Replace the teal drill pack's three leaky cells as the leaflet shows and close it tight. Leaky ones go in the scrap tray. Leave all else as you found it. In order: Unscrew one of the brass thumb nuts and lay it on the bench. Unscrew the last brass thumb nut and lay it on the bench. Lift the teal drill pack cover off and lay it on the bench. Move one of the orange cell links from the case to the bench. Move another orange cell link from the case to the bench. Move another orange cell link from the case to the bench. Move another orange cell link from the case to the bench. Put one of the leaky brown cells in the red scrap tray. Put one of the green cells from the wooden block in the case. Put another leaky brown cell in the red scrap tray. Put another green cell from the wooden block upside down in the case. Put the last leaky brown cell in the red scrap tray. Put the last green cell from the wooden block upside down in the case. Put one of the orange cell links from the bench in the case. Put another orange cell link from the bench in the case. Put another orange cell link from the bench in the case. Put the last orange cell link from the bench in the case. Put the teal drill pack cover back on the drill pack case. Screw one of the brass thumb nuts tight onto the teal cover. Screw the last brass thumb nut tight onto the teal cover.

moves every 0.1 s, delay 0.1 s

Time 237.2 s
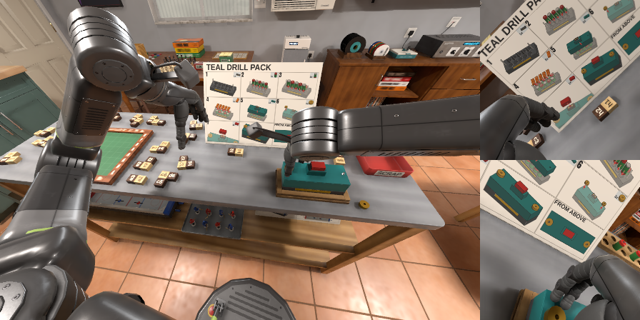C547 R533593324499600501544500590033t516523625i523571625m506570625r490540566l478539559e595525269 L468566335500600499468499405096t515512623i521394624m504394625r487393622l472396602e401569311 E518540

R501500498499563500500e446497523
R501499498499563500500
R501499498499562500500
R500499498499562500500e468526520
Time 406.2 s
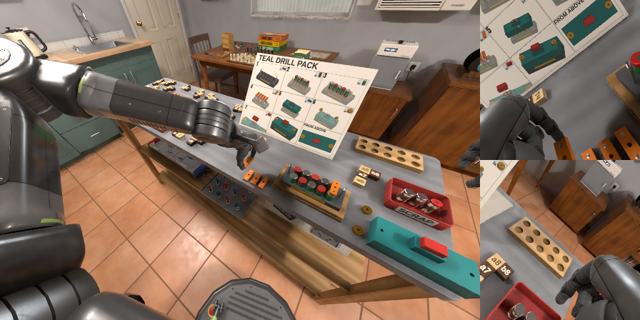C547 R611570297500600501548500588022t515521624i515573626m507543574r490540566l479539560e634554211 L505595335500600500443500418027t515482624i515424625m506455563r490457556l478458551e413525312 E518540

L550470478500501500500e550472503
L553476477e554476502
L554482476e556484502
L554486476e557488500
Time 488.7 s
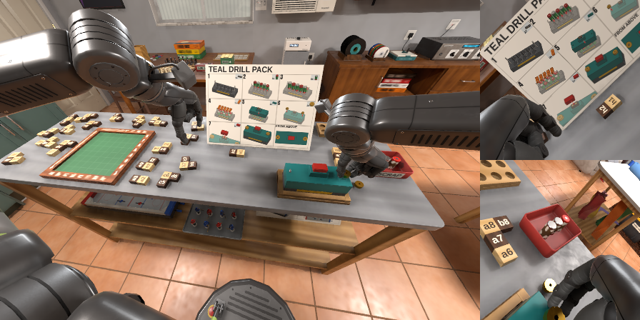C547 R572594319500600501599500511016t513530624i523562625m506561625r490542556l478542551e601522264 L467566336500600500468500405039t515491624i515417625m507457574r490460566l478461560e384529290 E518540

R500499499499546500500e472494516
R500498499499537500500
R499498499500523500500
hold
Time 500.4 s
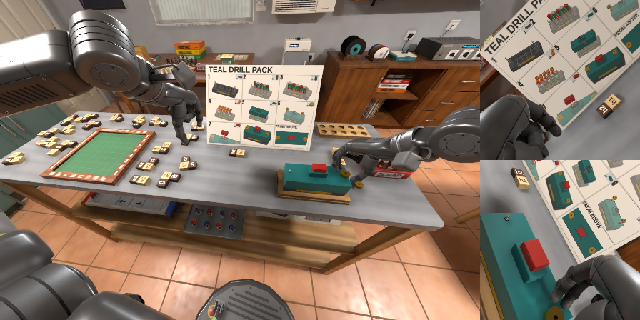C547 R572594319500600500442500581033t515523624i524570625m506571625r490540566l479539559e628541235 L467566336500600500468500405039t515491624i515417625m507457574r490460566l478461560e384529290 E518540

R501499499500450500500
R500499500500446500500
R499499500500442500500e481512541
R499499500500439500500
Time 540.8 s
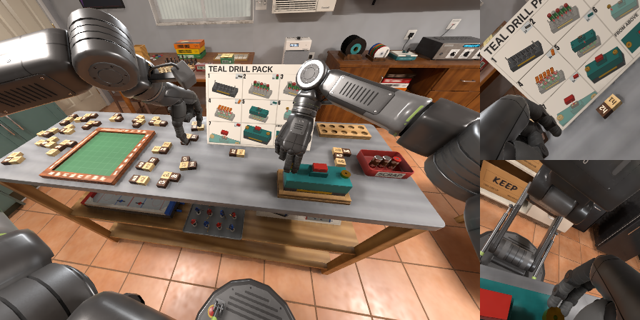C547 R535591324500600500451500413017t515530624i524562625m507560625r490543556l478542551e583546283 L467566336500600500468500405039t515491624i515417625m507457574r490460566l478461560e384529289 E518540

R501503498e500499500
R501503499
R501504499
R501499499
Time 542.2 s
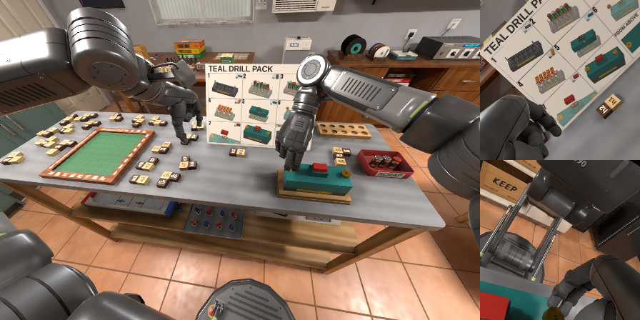C547 R535588324500600500451500413017t515529624i524561625m507560625r490543556l478542551e583544283 L467566335500600500468500405039t515491624i515416625m507457574r490460566l478461560e384529289 E518540

hold
R501498499
hold
hold
R501500499
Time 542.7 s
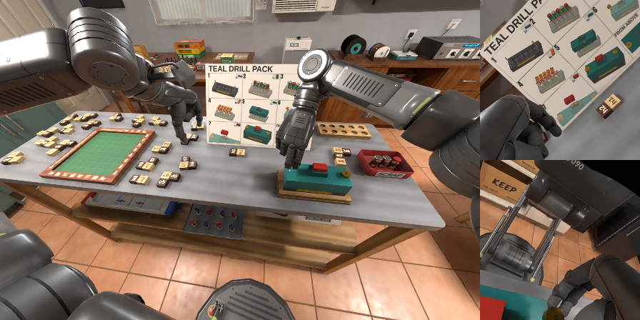C547 R535586324500600500451500413017t515529624i524561625m507560625r490543556l478542551e582543283 L467566335500600500468500405039t515491624i515416625m507457574r490460566l478461560e384529289 E518540

R500502499
R500504499
R500505499
R500505499
R500505500
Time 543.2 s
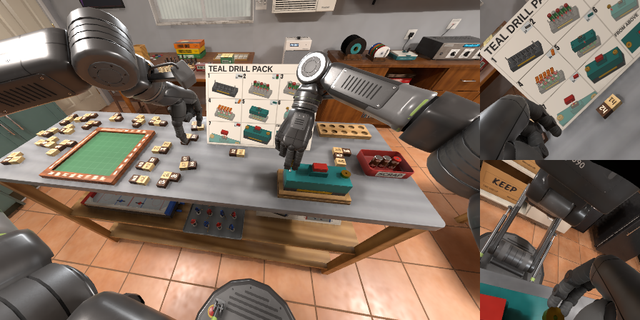C547 R535588324500600500452500413017t515529624i524561625m507560625r490543556l478542551e582544283 L467566335500600500468500405039t515491624i515416625m507457574r490460566l478461560e384529289 E518540

R500505500
R501504499
R501504499
R501503499
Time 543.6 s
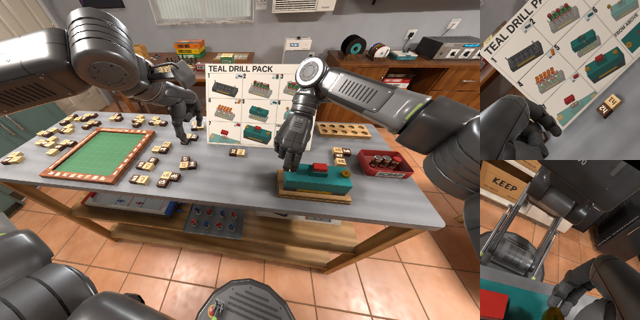C547 R535590324500600500452500413017t515529624i524561625m507560625r490543556l478542551e582545283 L467566335500600500468500405039t515491624i515417625m507457574r490460566l478461560e384529289 E518540

R501503499
R500503498
R501503498
R501503498
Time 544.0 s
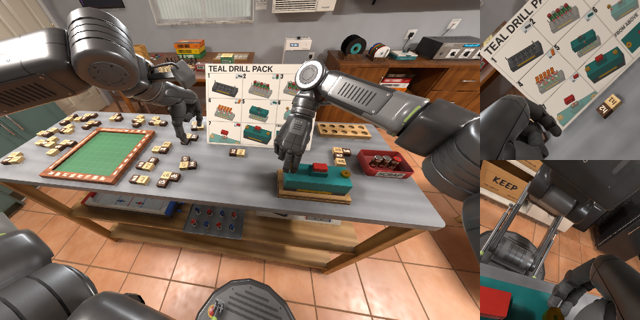C547 R535592324500600500451500413017t515529624i524561625m507560625r490543556l478542551e582546283 L467566335500600500468500405039t515491624i515417625m507457574r490460566l478461560e384529289 E518540

R501503499
R500504499e499500500
R500503499e499499500
Rt503513496e499498500
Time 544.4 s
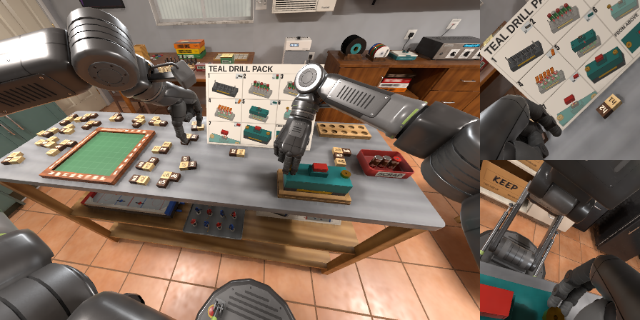C547 R535593324500600500451500413017t515529624i524561625m507560625r490543556l478542551e583547283 L467566335500600500468500405039t515491624i515417625m507457574r490460566l478461560e384529289 E518540

R501500499
hold
hold
R501500499500509500500t502514496m499493497
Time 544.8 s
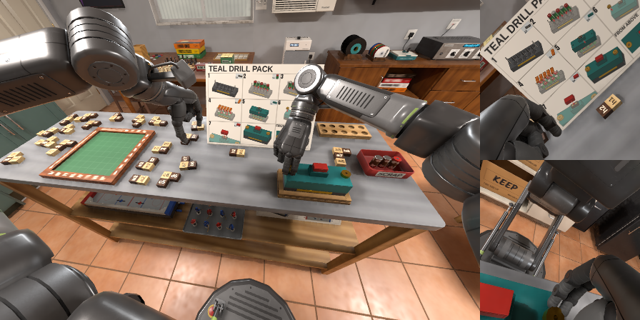C547 R535594324500600500452500413017t515529624i524561625m507560625r490543556l478542551e583546283 L467566336500600500468500405039t515491624i515417625m507457574r490460566l478461560e384529289 E518540

R501500499500520500500
R502500499501535500500e531499486
R502500499501545500500
R502499499501552500500e544494474
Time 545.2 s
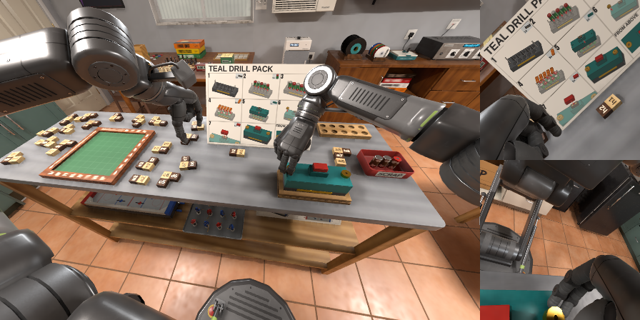C547 R535594324501600500428501430016t515529624i524561625m506560625r490543556l478542551e588547281 L467566335500600500468500405039t515491624i515417625m507457574r490460566l478461560e384529289 E518540

R502500499500554501500
R502500499500554501500e539487469
R502500499500553501500
R502500499501554500500e526472469
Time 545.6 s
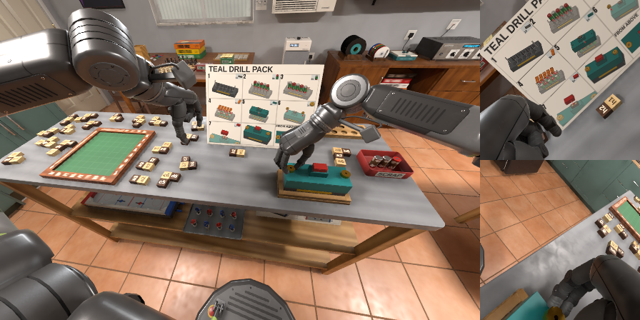C547 R535594325501600500400501491016t515529624i524561625m506560625r490543556l478542551e603544271 L467566336500600500468500405039t515491624i515417625m507457574r490460566l478461560e384529289 E518540

R501499499501553500500
R501499498501549501500e502451477
R501500498501544501500
R501500499501541500500e476438486
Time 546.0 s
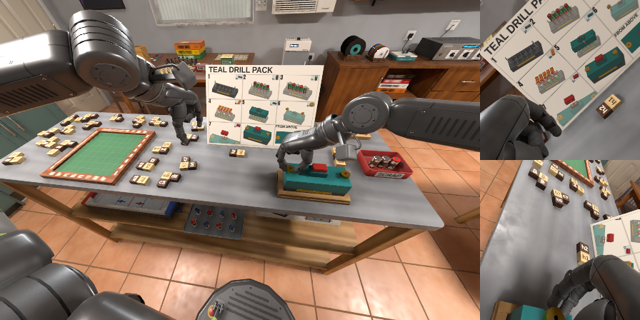C547 R534594325500600500416500554016t515529624i524561625m506560625r490543556l478542551e610532261 L467566336500600500468500405039t515491624i515417625m507457574r490460566l478461560e384529290 E518540

R501500498500537500500e464439490
R501499498500534500500
R501500498500534500500e459457496
R501500498500536500500e474480502
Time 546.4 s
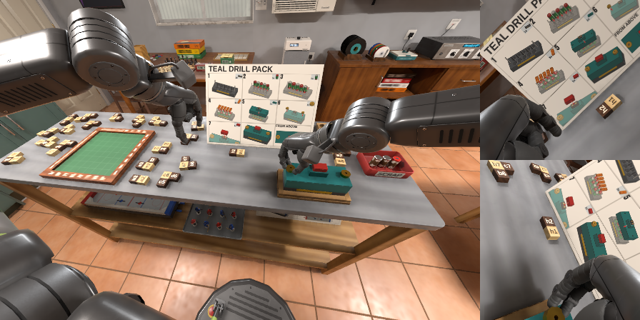C547 R535594325500600500450500586016t515529624i524561625m506560625r490543556l478542551e598510256 L467566336500600500468500405039t515491624i515416625m507457574r490460566l478461560e384529289 E518540

R501500498500538500500e490501509
R501500498500542500500e493510515
R501500499500547500500
R500500499500552499500e470504524
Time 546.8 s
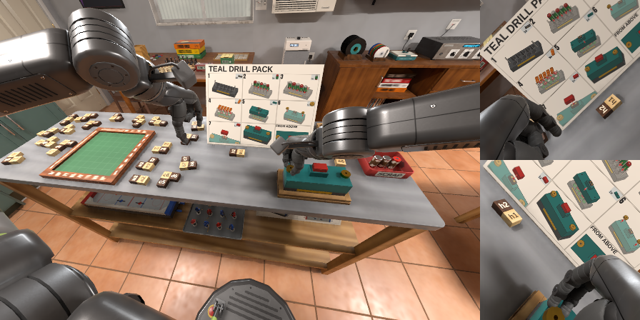C547 R535594325499600500497500600016t515529624i524561625m506560625r490543556l478542551e592506258 L467566336500600500468500405039t515491624i515417625m507457574r490460566l478461560e384529289 E518540

R500499499500554499500e473514529
R500500499500554499500e478526533
R500500499500553500500
R500500499500553500500t503516496i498491497m500495498
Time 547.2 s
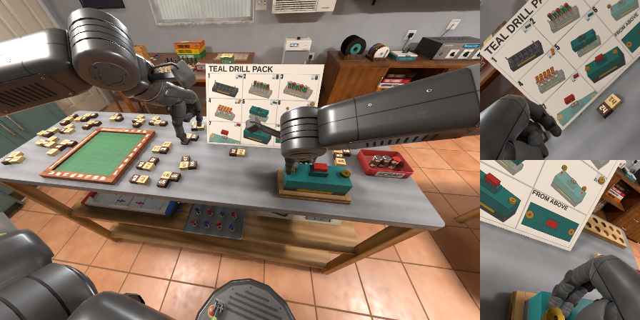C547 R535594325500600500561500579016t515529624i524561625m506560625r490543556l478542551e583510268 L467566336500600500468500405039t515491624i515417625m507457574r490460566l478461560e384529289 E518540

R500499498500553500500
R500499498499553500500
R499500499499553500500e479531523
R499500499499553500500e490547526
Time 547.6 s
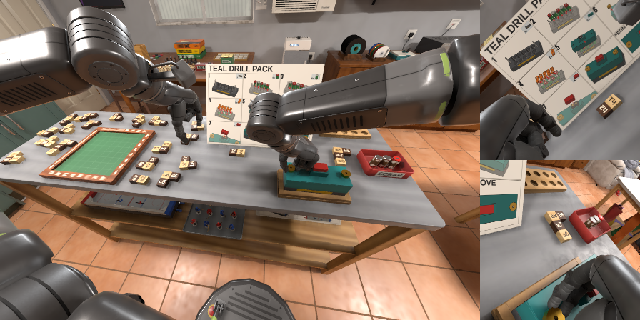C547 R535594325500600501599500514016t514529624i523561625m506560625r490543556l478542551e570518278 L467566336500600500468500405039t515491624i515417625m507457574r490460566l478461560e385529289 E518540

R500500499499553500500e495553525
R500500499499548501500
R500500498499539500500e487512507
R500499499500526500500e483490499
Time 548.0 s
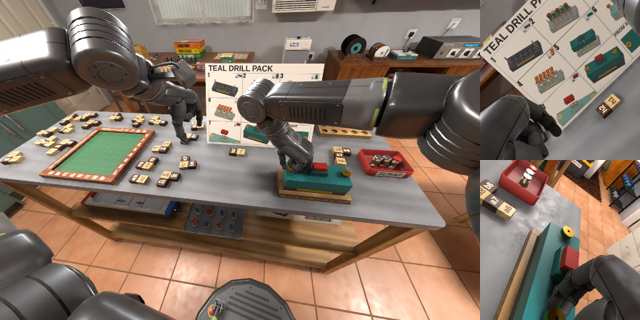C547 R535594325500600501591500459016t513530624i523561625m506561625r490543556l478542551e568531284 L467566335500600500468500405039t515491624i515417625m507457574r490460566l478461560e384529289 E518540

R500499499500514500500
hold
hold
Rt505515496m500492497
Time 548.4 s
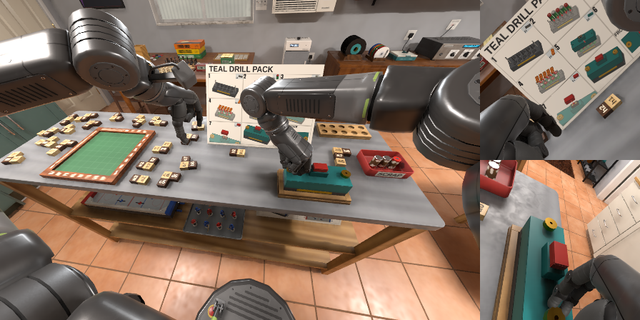C547 R535594325501600501583499444016t514530624i523561625m506561625r490543556l478542551e564529284 L467566336500600500468500405039t515491624i515416625m507457574r490460566l478461560e385529290 E518540

R501499499500500500500
hold
hold
hold
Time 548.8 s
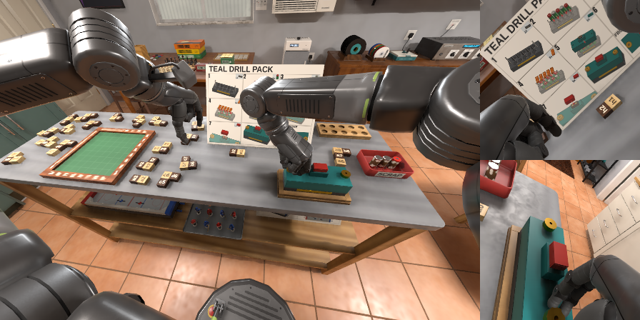C547 R535594325502600501583499444016t514529624i523561625m506560625r490543556l478542551e564529284 L467566336500600500468500405039t515491624i515417625m507457574r490460566l478461560e385529290 E518540

R500500499499499501500t504513496i499492497m500494498
R500500499499498502500t502506499i500497499m500498499
R500500499499497502500t500499500i500501500m500501500e504505501
Rm500501500e505509503
R500500499499497501500t500498500i499502500m500502500
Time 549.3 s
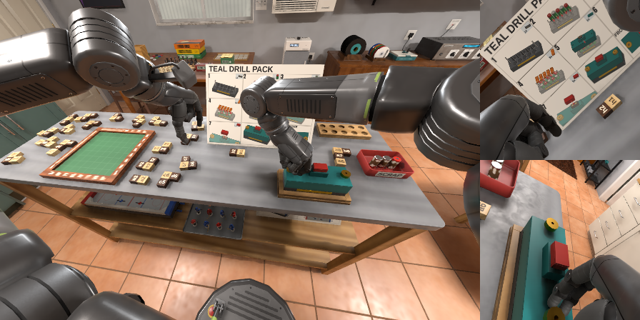C547 R535594325501600501584500446019t514528624i524563625m506562625r490543556l478542551e565529284 L467566336500600500468500405039t515491624i515417625m507457574r490460566l478461560e385529289 E518540

R500499499499496501500t500498500i500502500m500502500e503508502
R500500498500489500500t500496500i500505500m500505500
R500499498500480500500t501496500i500506500m500509500r500499502l500500503e508506500
R500498498500464500500m500507500r500498506l501498505
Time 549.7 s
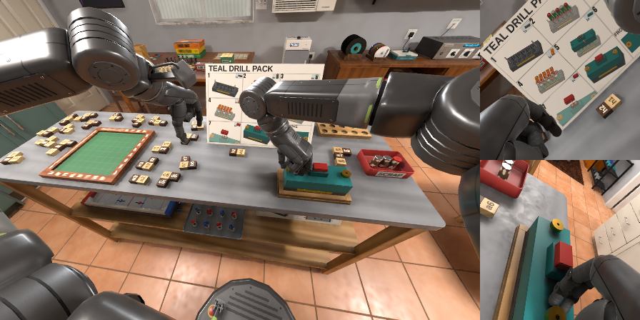C547 R535594324500600500589500454026t514525624i523567625m506566625r490543556l478542551e566531284 L467566335500600500468500405039t515491624i515417625m507457574r490460566l478461560e384529289 E518540

R501499498500450500500m500503500r500498504l500499503e518486491
R501498499500441500500r500498506l501498505
R501498498500439500500r500499505
R500499498500438500500e535488483
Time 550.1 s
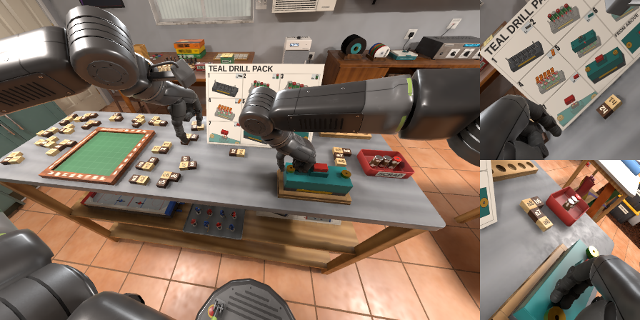C547 R535594325500600500599500516032t515523624i523570625m506571625r490540562l479540557e573527281 L467566335500600500468500405039t515491624i515417625m507457574r490460566l478461560e384529289 E518540

R501499499500439500500l500500502
R501499499500439500500r500500501
R501499498500439500500e550504474
R500499498500438500500
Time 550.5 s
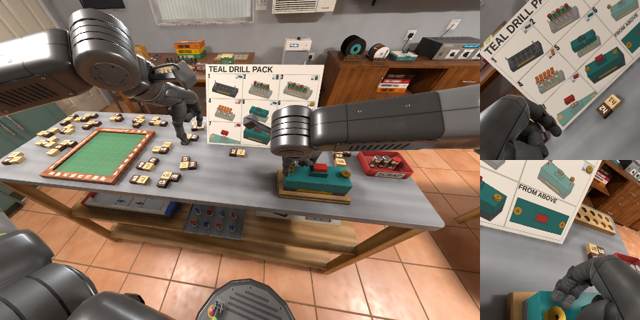C547 R535594325500600500557500582032t515523624i523570625m506571625r490540565l479539559e588525274 L467566336500600500468500405039t515491624i515416625m507457574r490460566l478461560e384529289 E518540

R501499499500439500500e549513470
R501499499500443501500
R501499499500446501500
R501499500500450501500
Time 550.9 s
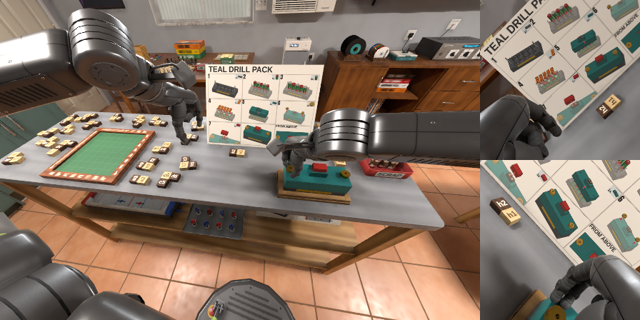C547 R534594325501600500484500599032t515523624i523570625m506571625r490540566l479539560e605529264 L467566336500600500468500405039t515491624i515416625m507457574r490460566l478461560e384529289 E518540

R501499500500453501500
R501499500500456501500
R501499500500455501500e507535504
R501499500499454501500e501543511
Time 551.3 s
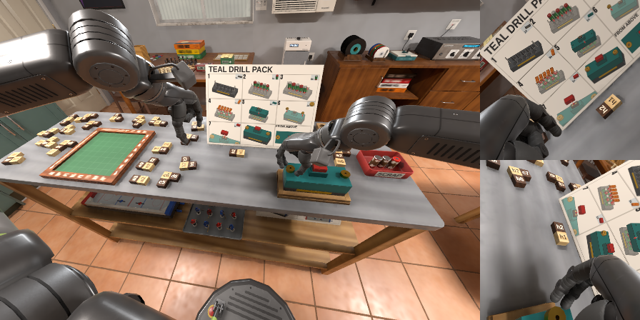C547 R534594325501600500425500567032t515523624i523570625m506571625r490540566l479539560e613540260 L467566336500600500468500405039t515491624i515417625m507457574r490460566l478461560e384529289 E518540

R501499499499451500500
R501499499500446500500
R500499499501441500500
R500499499500438500500e461515534
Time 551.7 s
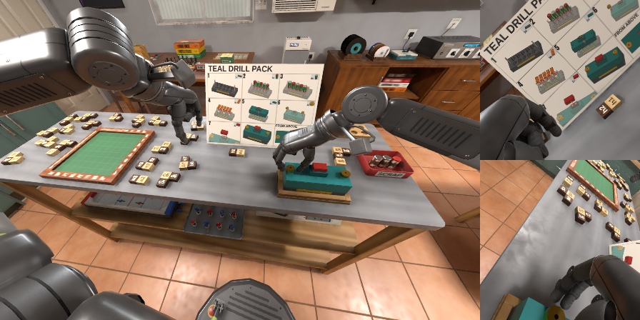C547 R535594325501600500401501515032t515523624i523570625m506571625r490540566l479539560e610550265 L467566336500600500468500405039t515491624i515417625m507457574r490460566l478461560e384529289 E518540

R499499499500438500500
R500499499500438500500e448499535
R500500499500441500500
R501499499500451499500e456490522
